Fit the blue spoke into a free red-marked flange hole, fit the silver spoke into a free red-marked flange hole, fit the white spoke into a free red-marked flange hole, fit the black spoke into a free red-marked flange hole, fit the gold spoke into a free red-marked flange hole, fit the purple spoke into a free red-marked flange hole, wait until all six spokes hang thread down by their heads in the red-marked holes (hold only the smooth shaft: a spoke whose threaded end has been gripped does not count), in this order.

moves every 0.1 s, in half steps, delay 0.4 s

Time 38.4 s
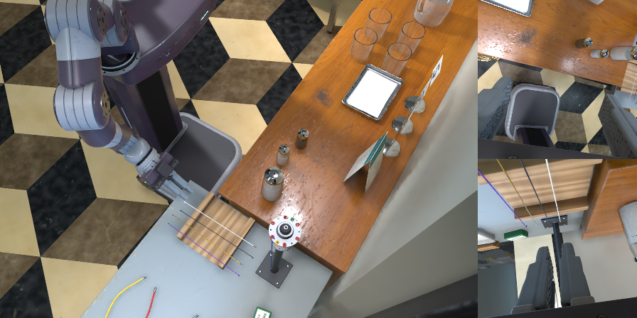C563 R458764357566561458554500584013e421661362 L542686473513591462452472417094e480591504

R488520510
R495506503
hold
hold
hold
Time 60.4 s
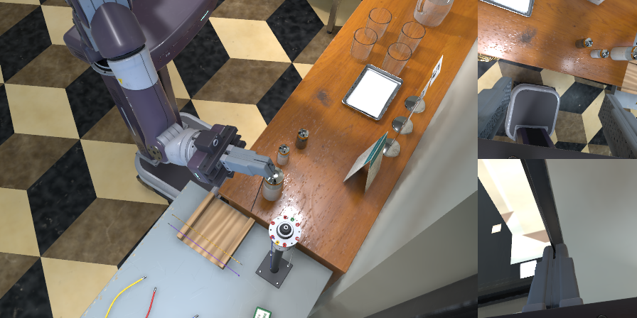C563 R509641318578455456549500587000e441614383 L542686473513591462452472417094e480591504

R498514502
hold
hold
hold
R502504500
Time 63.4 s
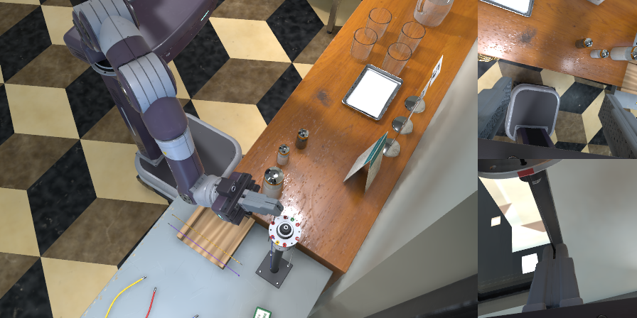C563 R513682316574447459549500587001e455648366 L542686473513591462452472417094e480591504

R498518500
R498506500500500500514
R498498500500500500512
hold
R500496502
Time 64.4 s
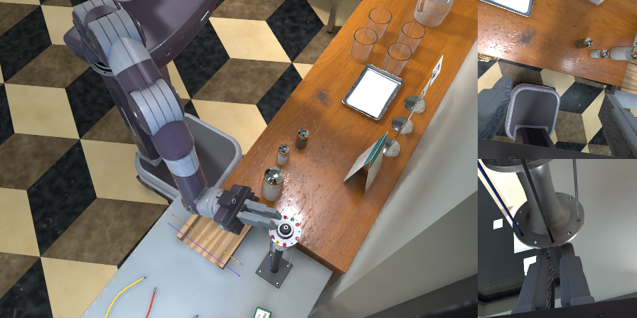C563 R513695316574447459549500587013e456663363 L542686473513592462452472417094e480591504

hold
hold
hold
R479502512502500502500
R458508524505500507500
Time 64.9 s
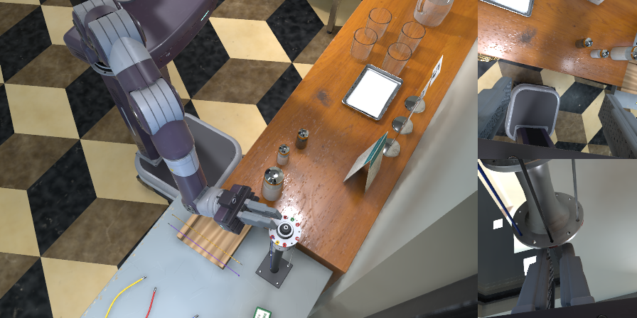C563 R513695316574447459549500587013e456663363 L542686473513591462452472417094e480591504

R445518532506502511500
R440530533509502516500
R434548532512502523500
R432566535515502528500
R427582536520502533500
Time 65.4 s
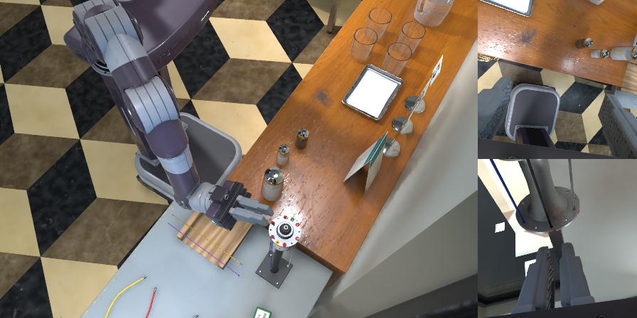C563 R508697319576451457549500587013e454661363 L542686473512592462452472417094e480591504

R423590537521504537500
R423596539523504539500
R421600539525504540500
R421602539525504540500
R418602541525502540500
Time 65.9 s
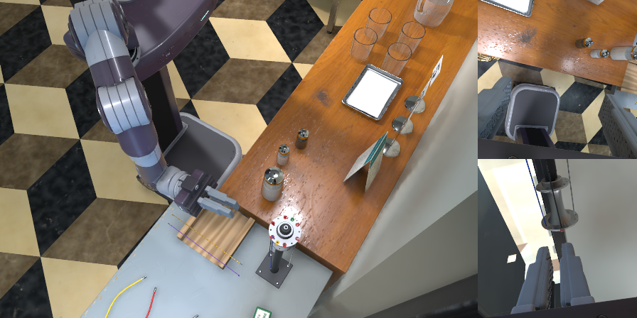C563 R490714328583477450551500586013e442658361 L542686473512591462452472417094e480591504

R418602542525502540500
R418598542525504538500
R418596542525504538500
R422590541525504536500
R431582539524504533500
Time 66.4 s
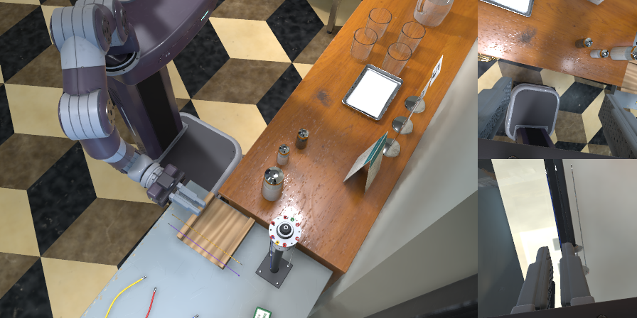C563 R469740338583518447554500584013e424661358 L542686473512591462452472417094e480591504

R438576534520504531500
R447568530519502528500
R456558526517502526500
R467548520514504521500
R476540516513502517500
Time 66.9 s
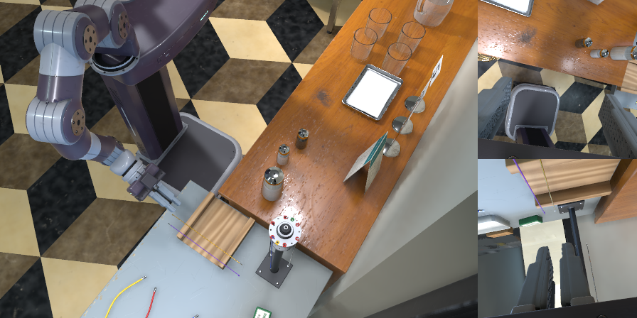C563 R450764348570552452557500582013e407666358 L542686473513591462452472417094e480591504

R486522507508502512500
hold
R500500502
hold
hold
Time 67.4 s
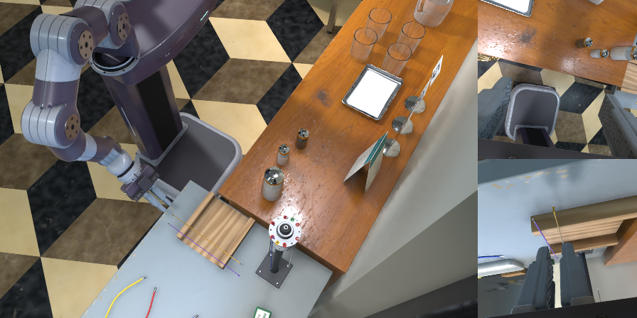C563 R441778353558570458558500581013e403670359 L542686473513591462452472417094e480591504

hold
hold
R500498500
hold
hold
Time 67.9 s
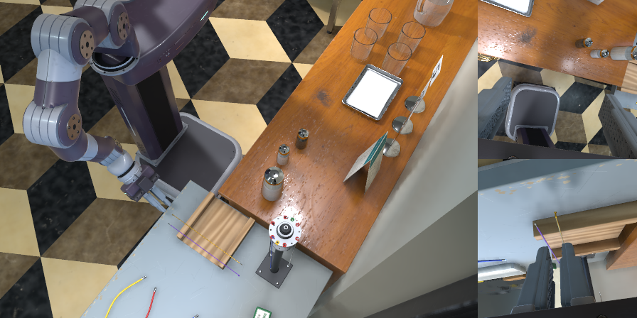C563 R441778353557571458559500581013e404670359 L542686473513591462452472417094e480591504

hold
R506518499
R513538497
R520542492500498500500
R523536486
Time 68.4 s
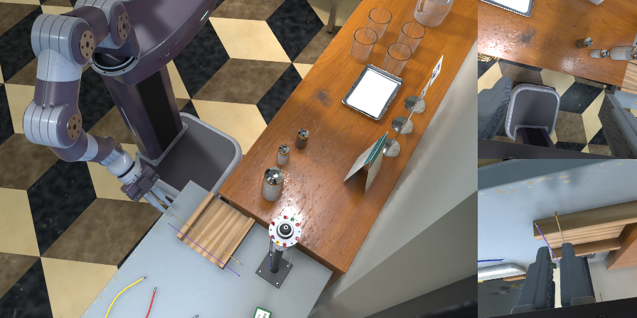C563 R441778353557571458559500581013e404670359 L542686473513591462452472417094e480591504

R521530486500500500500
R519524488
R516518491
R511512494
R507506497
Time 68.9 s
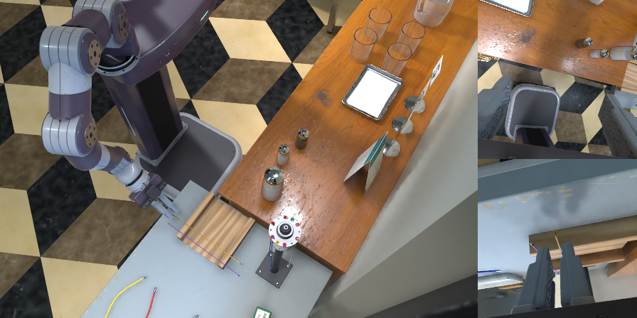C563 R445787351558571459558500581013e409678358 L542686473513591462452472417094e480591504

hold
R500498502
R498498502500500500488
R500498502
hold
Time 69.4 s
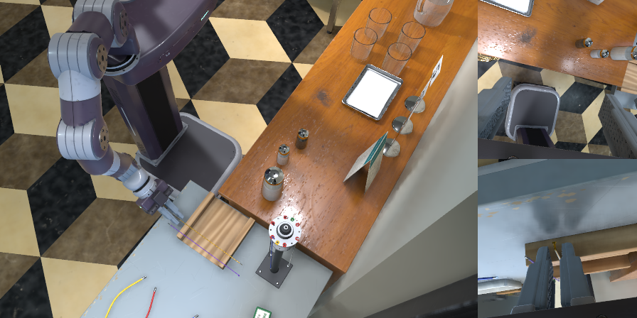C563 R448792349557571459558500581013e414683357 L542686473513591462452472417094e480591504

hold
R500494502
R497480504
R493462505
R488450510
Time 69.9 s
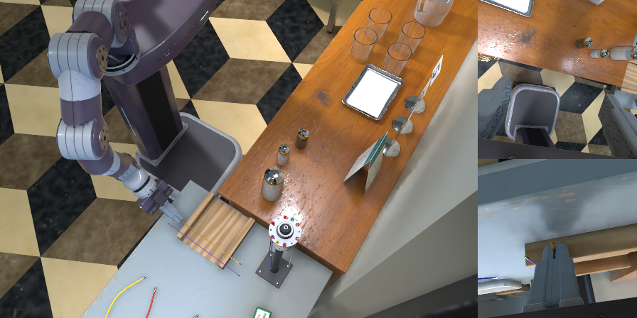C563 R448791349557571459558500581001e414683357 L542686473513591462452472417094e480591504

R483450515
R488468510
R495488505
hold
hold
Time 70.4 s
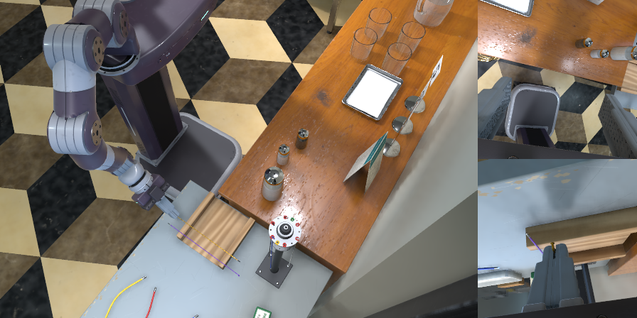C563 R447783350557571459558500581001e413676357 L542686473513592462452472417094e480591504

R500476500493492505500e499480494 Le500500500
R502452500486482509500
R504436499481476512500
R509430498479472514500
R511420494476468516500
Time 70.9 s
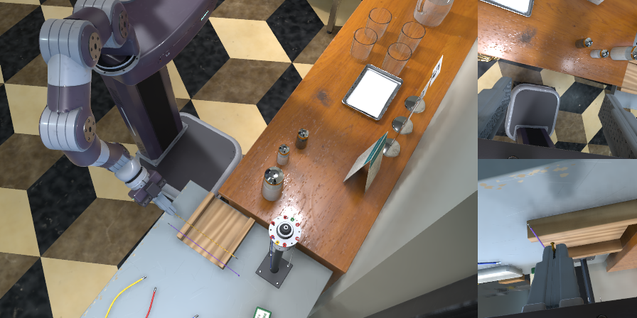C563 R445781351557571459558501582001e410672358 L542686473513592462452472417094e480591504

R514410491474464517500
R519402488470460518500
R523396486467458520500
R528392483467458520500
R530390482467456520500
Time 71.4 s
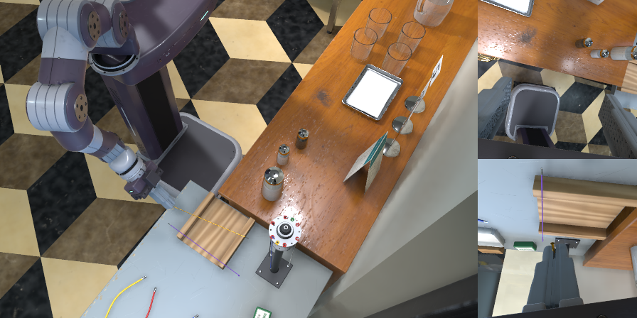C563 R447762349558571460535523591001e412656359 L542686473513592462452472417094e480591504

R531390478467456520500
R533390478465456521500
R535392477465456519500
R535392477467456520500
R538394475467456520500
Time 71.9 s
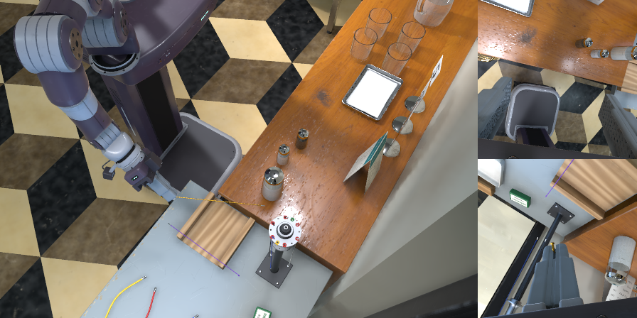C563 R454735345559571462493552585001e418627370 L542686473513592462452472417094e480591504

R540394473465456519500
R540394472465456519500
R540396472466458518500
R543398470466458518500
R545402470466458518500
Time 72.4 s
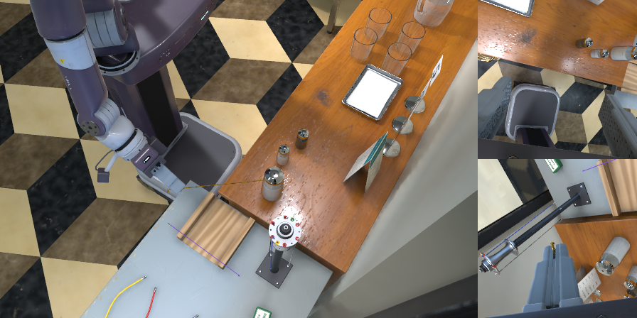C563 R463707338560571464453569555001e422606389 L542686473513592462452472417094e480591504

R547402469466456518500
R547404469466456518500
R549408469466458518500
R551410470466458518500
R553412470464458517500
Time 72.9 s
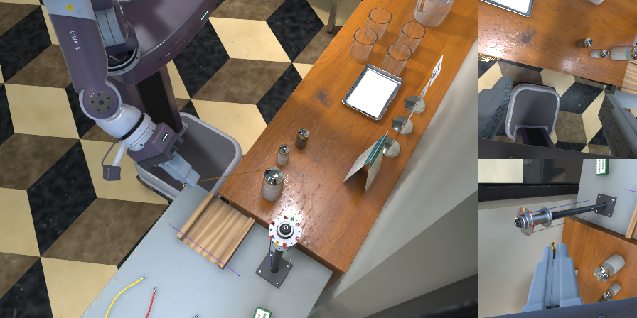C563 R474683331561571465429569514001e424596402 L542686473513591462452472417094e480591504

R555414468464458515500
R558420467464458515500
R560424465466458516500
R560434467467460514500
R559442469467462514500
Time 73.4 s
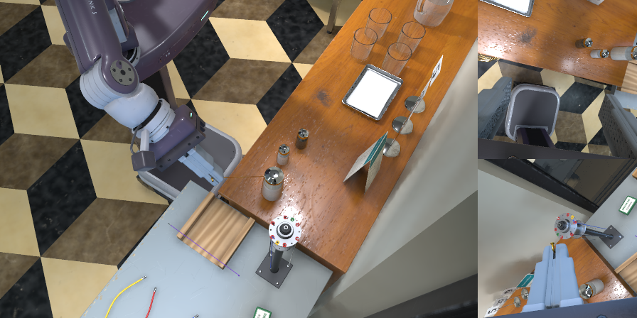C563 R489657321562571468423549459001e426595402 L542686473513591462452472417094e480591504

R557454471471466512500
R553466472474470509500
R550482475476472507500
R546496477480476506500
R536514483485482503500
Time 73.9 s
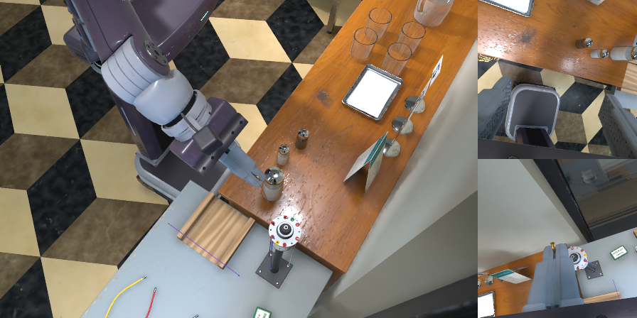C563 R505639312563571470440520423001e435600392 L542686473513591462452472417094e480591504

R525530489489488502500
R513532497494494501500
R504526501
R497514504
hold
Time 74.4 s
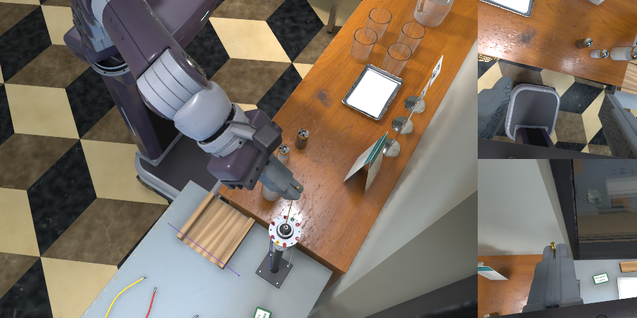C563 R517638305564571471457502410001e444610381 L542686473513591462452472417094e480591504

R498498502
hold
hold
R498502502
R498504502
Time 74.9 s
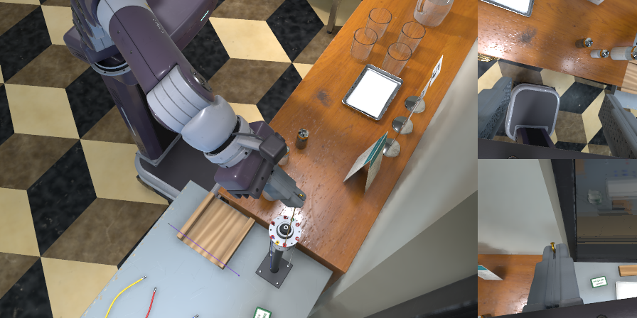C563 R518643305565571471459500409001e444610381 L542686473513591462452472417094e480591504

R498506502
R498506502
R499506504
R499506504
R497506504
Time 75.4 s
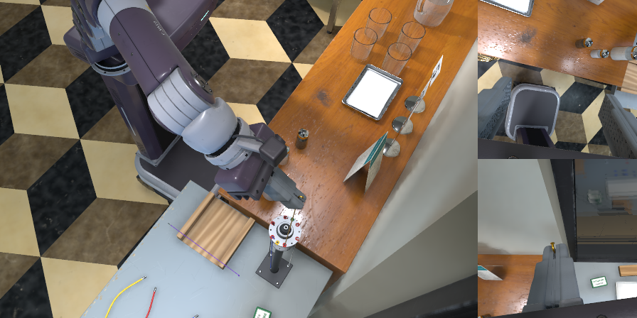C563 R518644305565571471459500409001e444610381 L542686473513591462452472417094e480591504

R498506502
hold
hold
hold
hold
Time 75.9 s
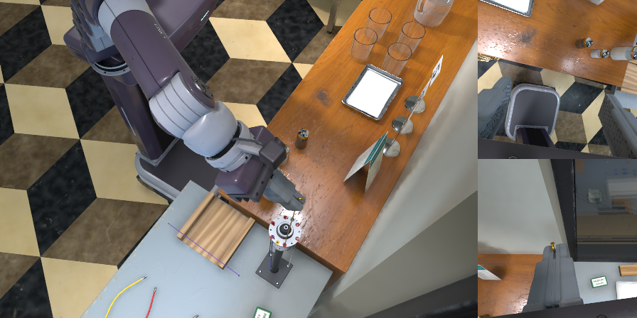C563 R518647305565571471459500409001e444610381 L542686473513591462452472417094e480591504

hold
R497498504
hold
R497496504
hold
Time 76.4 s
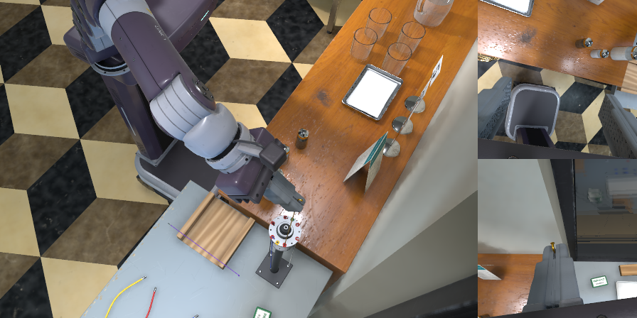C563 R518647305564571471459500409001e444610381 L542686473513591462452472417094e480591504

hold
hold
R497518504
R498538502
R498552502
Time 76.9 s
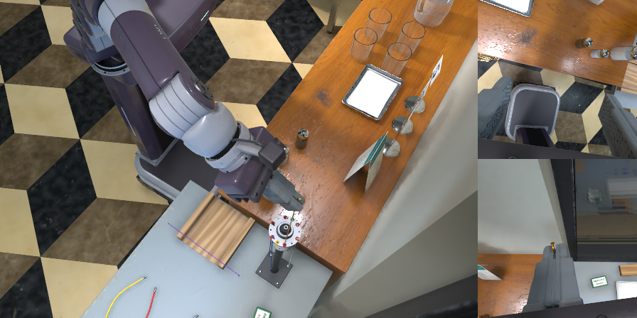C563 R518647305565571471459500409001e444610381 L542686473513591462452472417094e480591504

R498558502
R498570502
R498580502
R498586502
R498586502
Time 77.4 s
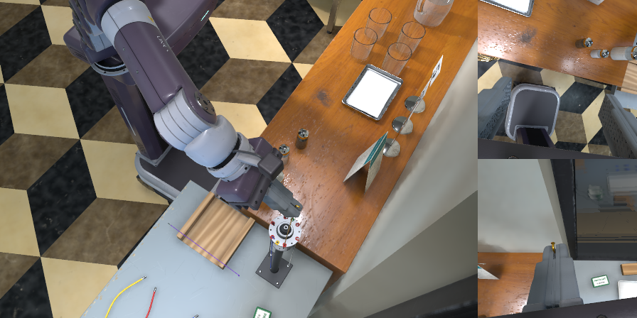C563 R518656305565571471459500409001e444610381 L542686473513591462452472417094e480591504

R498580502
R498574502
R498562502
R498554502
R498542502
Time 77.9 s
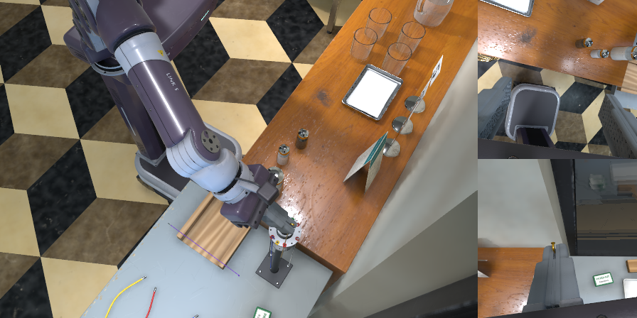C563 R518678305565571471459500409001e446613379 L542686473513591462452472417094e480591504

R498532502
R498516502
R498504502500500500514
R498498502500500502512
hold
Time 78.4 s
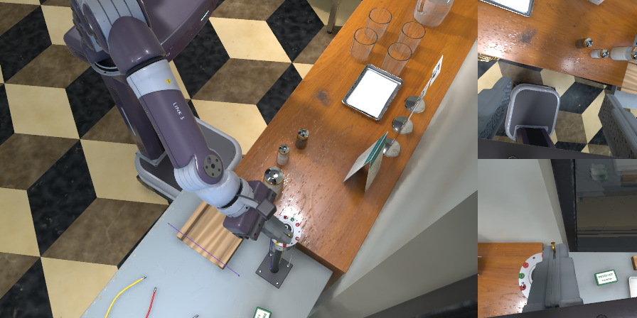C563 R518693305565571471459500409001e448619375 L542686473513591462452472417094e480591504

hold
hold
hold
hold
hold
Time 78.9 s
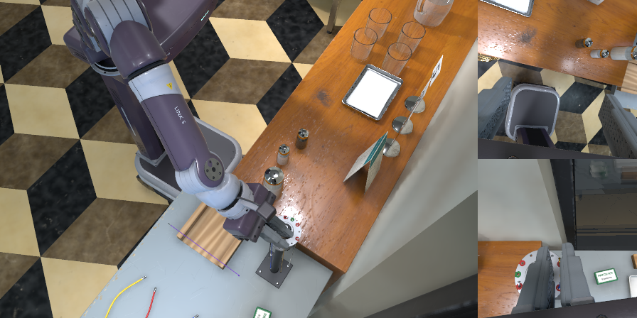C563 R518695305564571471459500409013e449620374 L542686473513591462452472417094e480591504

hold
hold
hold
hold
hold
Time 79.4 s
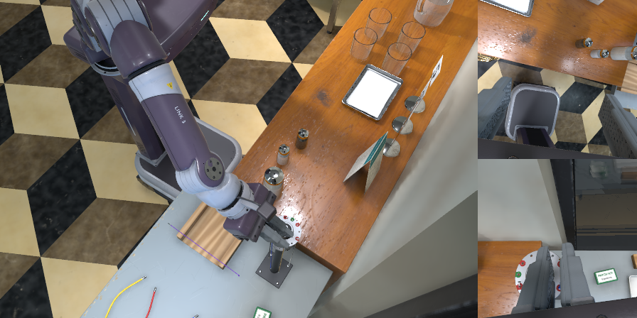C563 R518695305564571471459500409013e449620374 L542686473513591462452472417094e480591504

hold
hold
hold
hold
hold
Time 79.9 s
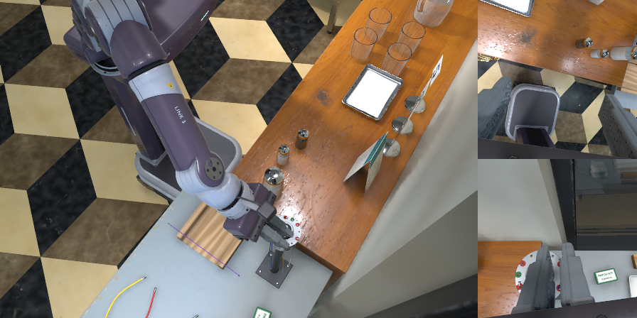C563 R518695305564571471459500409013e449620374 L542686473513591462452472417094e480591504

hold
hold
hold
hold
hold
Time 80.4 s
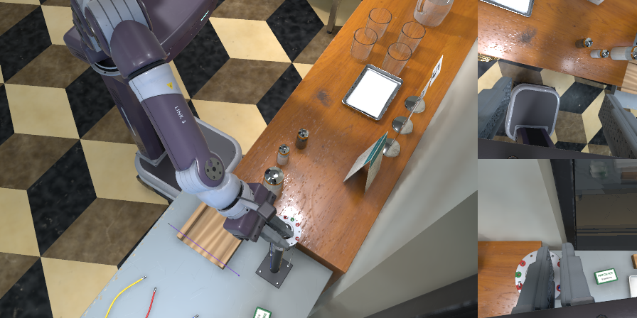C563 R518695305564571471459500409013e449620374 L542686473513591462452472417094e480591504

R484492507505508497500
R471488514514516493500
R463488519518522491500
R461492521522526490500
R461496521527530489500
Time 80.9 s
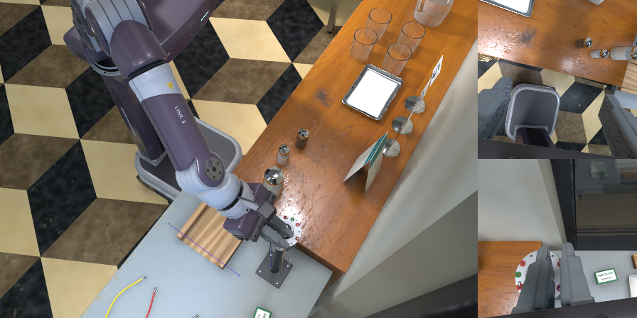C563 R517695305564571471459500409013e449620374 L542686473513592462452472417094e480591504

R459500520529534488500
R461508521533538488500
R465516519535540487500
R472524517536542485500
R476530516534542484500
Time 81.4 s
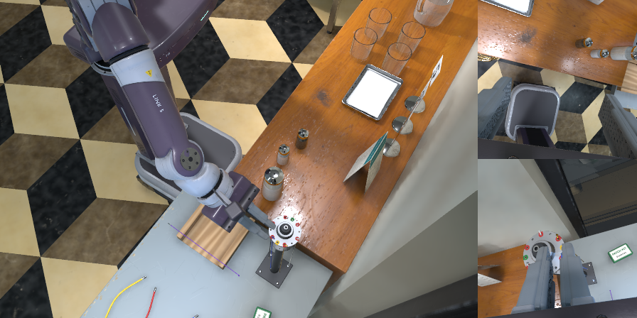C563 R508693309564571470439522424013e443614378 L542686473513591462452472417094e480591504

R479536512534542484500
R482542511534542484500
R486548507534542484500
R489552506534542484500
R489554504534542484500
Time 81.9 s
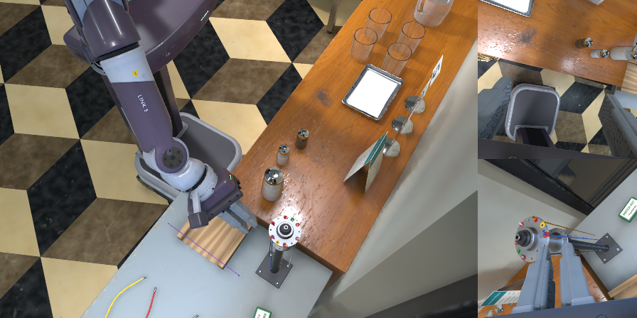C563 R500699314562572468422550462013e440612380 L542686473513592462452472417094e480591504

R491558504532544484500
R491560502532544484500
R491564502532542482500
R492564498532542482500
R490566498532544482500
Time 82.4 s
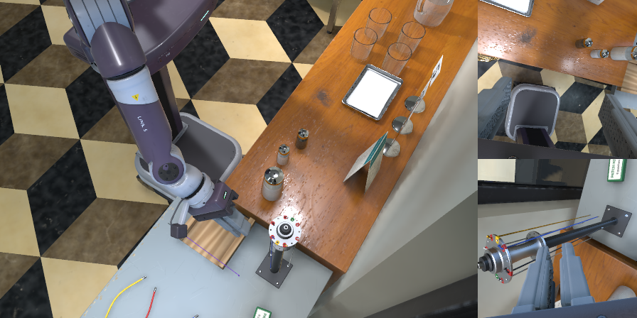C563 R497713315560573467426566512013e442617376 L542686473513591462452472417094e480591504

R490568498532544484500
R488570498530544484500
R488570498530544482500e513550468 Le500500498
R488570498530544482500
R486570497530544482500
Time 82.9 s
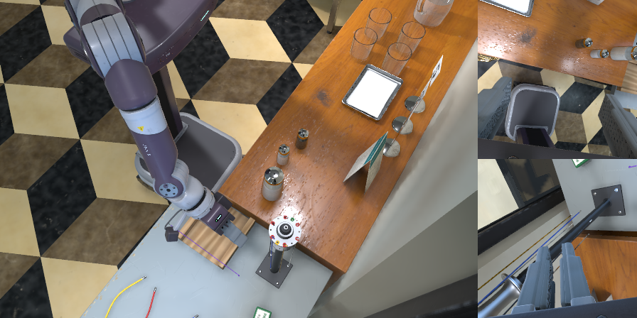C563 R495731314558574466451565559013e445628369 L542686473513591462452472417094e480591504

R484568497530544482500
R482568498530544482500
R482566498530544482500
R482562498528544483500
R482558500526542483500
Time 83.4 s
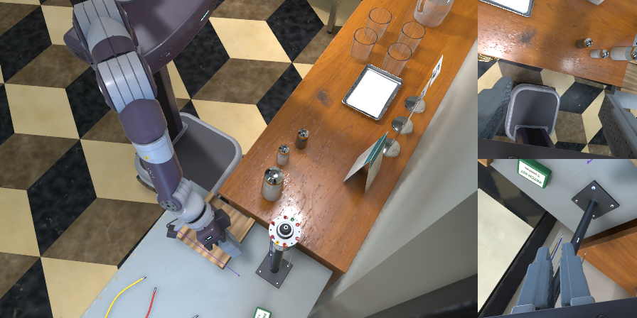C563 R492750313556575465491548587013e447642361 L542686473513591462452472417094e480591504

R483550503526538485500
R485542503523534486500
R487534503519530488500
R487528505515526489500
R489522506512522490500
